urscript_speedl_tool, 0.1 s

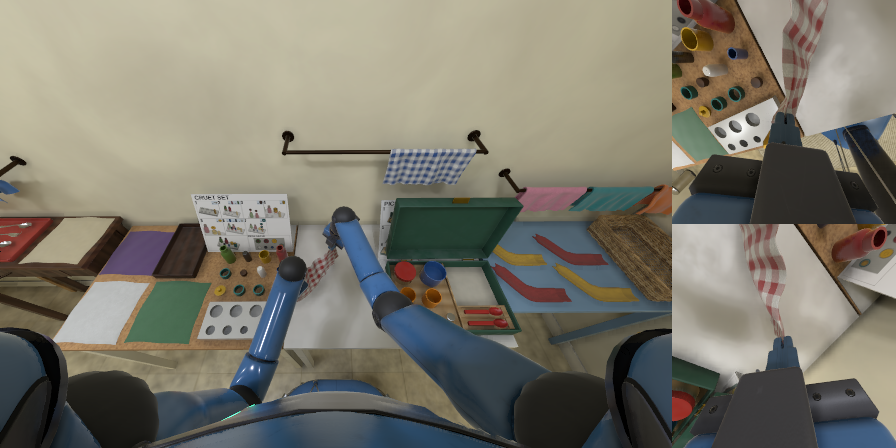R -15 773 499, -18 97 15, -77 -23 59, 2. L -157 774 314, -17 97 14, 77 22 -60, 2. Base. Head 0 50. Camera 962, 0 78 62, 100 0 0

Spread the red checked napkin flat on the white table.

speedl(in_tool([-0.025, 0.021, 0.004, -0.06, -0.03, 0.11]), a=5) # right
rq_move(247) # right
speedl(in_tool([0.013, -0.033, 0.008, 0.04, -0.02, 0.06]), a=5) # left
rq_move(255) # left
set_base([0.000, 0.000, 0.00])
set_head([0.00, 0.00])
